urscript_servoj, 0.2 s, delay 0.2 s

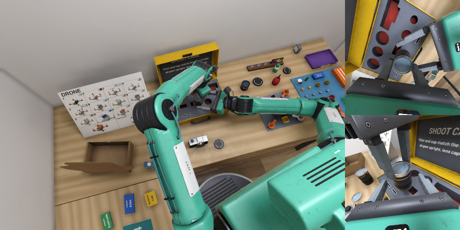R joints 33 46 -56 121 -164 34 -142, 586 -89 144, 72 60 -33, 64 -77 1, 83. L joints 118 -7 -135 80 -46 56 152, 602 -74 181, 1 1 -100, -100 -2 -1, 52. Torso joints 654. Base. Camera 189 226 1097, 39 -14 -91, -49 -87 -8
servoj([0.5777, 0.8028, -0.9730, 2.1150, -2.8591, 0.5976, -2.4735]) # right
rq_move(63) # right
servoj([2.0636, -0.1144, -2.3522, 1.3897, -0.8081, 0.9707, 2.6466]) # left
rq_move(135) # left
set_torso([0.654])
set_base([0.000, 0.000, 0.0000])

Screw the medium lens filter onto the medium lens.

servoj([0.6045, 0.7439, -0.9922, 2.0472, -2.8610, 0.5930, -2.4899]) # right
servoj([2.0656, -0.1142, -2.3512, 1.3909, -0.8074, 0.9716, 2.6470]) # left
rq_move(157) # left
set_base([0.000, 0.000, -0.0002])
